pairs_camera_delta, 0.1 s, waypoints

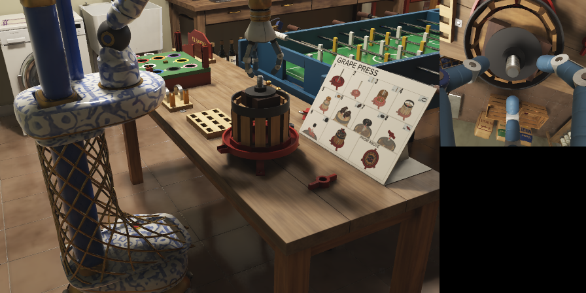R 123 -234 1397, 4 89 45, 27 43 -86, 62, tips 0 -39 146, 34 20 147, -34 19 147. Base. Camera 707, -4 -89 -45

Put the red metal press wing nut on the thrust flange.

position x=-1 y=-15 z=-8 rotation rx=-0.1 ry=+0.3 rz=+0.7 thumb thumb_x=+0 thumb_y=+0 thumb_z=+0 index index_x=+0 index_y=+0 index_z=+0 middle middle_x=+0 middle_y=+0 middle_z=+0 | base forward=+0 left=+0 turn_left=+0.0
